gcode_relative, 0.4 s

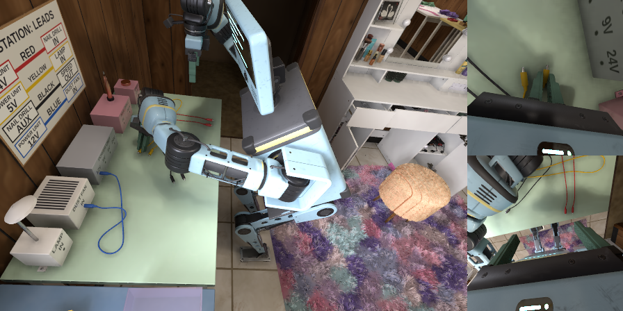R 424 -78 327, 0 0 -100, 0 -100 0, 110. L 618 15 15, 20 38 -91, 89 -45 1, 10. Base. Camera 349 698 729, -10 -69 -72, -99 1 14

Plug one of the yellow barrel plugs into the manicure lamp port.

T2 G91 G1 X1.2 Y9.0 Z37.5 A0.0 B0.1 C-6.7 S0.3
